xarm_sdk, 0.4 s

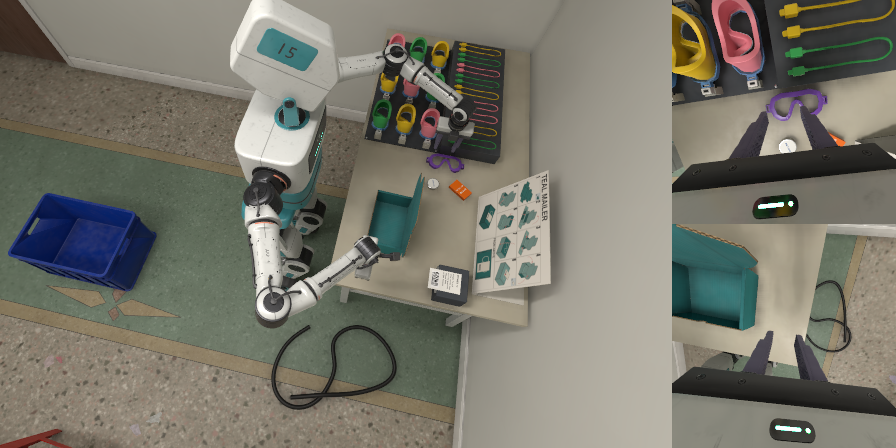R 380 -259 921, 6 17 -98, 0 -99 -17, 40. L 589 325 896, 1 13 -99, 100 1 1, 60. Base. Camera 348 -688 2159, -8 41 -91, 97 24 2
right.set_servo_cartesian([379.6, -258.6, 921.4, -170.2, -3.2, -0.3])
right.set_gripper_position(267)
left.set_servo_cartesian([589.3, 325.5, 895.6, 179.6, -7.2, 90.6])
left.set_gripper_position(400)
base.move(0.0, 0.0, 0.0)

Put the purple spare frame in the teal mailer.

right.set_servo_cartesian([378.7, -258.6, 921.8, -170.2, -3.2, -0.3])
left.set_servo_cartesian([588.7, 325.9, 896.4, 179.5, -7.3, 90.6])
base.move(36.2, 0.0, 0.0)
